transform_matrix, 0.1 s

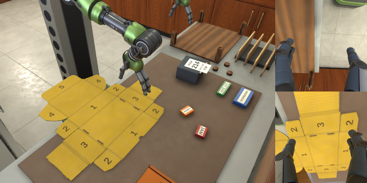R 541 -168 119, 0 0 -100, 100 0 0, 126, tips 0 -75 146, 12 74 147, -12 74 147. L 357 506 119, 0 0 -100, -100 0 0, 126, tips 0 75 145, 12 -74 147, -12 -74 147. Base. Camera 1007 -697 733, -47 56 -68, 77 64 0
right matrix: 0.000 1.000 -0.001 0.541 1.000 0.000 -0.001 -0.168 -0.001 -0.001 -1.000 0.119; gripper: 0.126; thumb: 0.000 -0.075 0.146; index: 0.012 0.074 0.147; middle: -0.012 0.074 0.147
left matrix: 0.000 -1.000 -0.001 0.357 -1.000 0.000 -0.001 0.506 0.001 0.001 -1.000 0.119; gripper: 0.126; thumb: 0.000 0.075 0.145; index: 0.012 -0.074 0.147; middle: -0.012 -0.074 0.147
base: 0.000 0.000 0.000

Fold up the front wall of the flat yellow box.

right matrix: 0.000 1.000 -0.001 0.541 1.000 0.000 -0.001 -0.168 -0.001 -0.001 -1.000 0.120
